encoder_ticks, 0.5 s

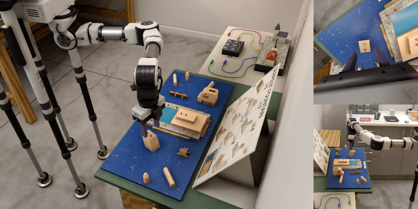R joints -11 94 83 87 86 97 127, 718 -301 98, -1 0 -100, 39 92 0, 52. Torso joints 587. Base. Camera 990 -937 807, -27 70 -66, 95 32 -5
1919,3115,2994,3038,3029,3154,3490,52,587,0,0,2048

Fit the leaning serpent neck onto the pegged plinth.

1921,3108,3002,3044,3039,3146,3543,52,587,0,0,2048
